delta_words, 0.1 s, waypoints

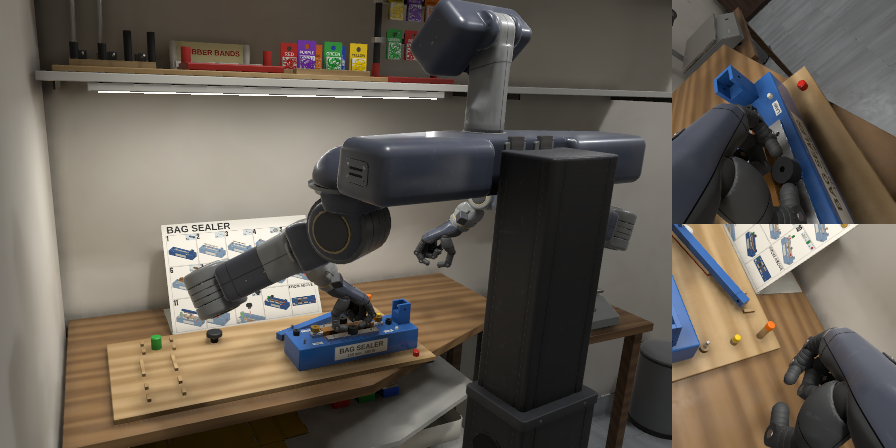R 279 478 1427, -1 100 0, -89 -1 47, 10, tips 17 30 107, 18 65 108, 7 44 74, -10 40 66, -22 39 60. L 58 576 1225, 1 100 0, -91 0 -42, 16, tips 17 -25 107, 17 -69 108, 7 -44 74, -10 -40 66, -22 -39 59. Base. Camera 657, 1 25 97, 100 -3 0

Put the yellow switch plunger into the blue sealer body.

R right 0 ccw 1 open 1t500499500i500500501m500501499r500500500l500500500 L right 0 open 1t501500500i500500500m500500500r500500499l500500500 B500500500
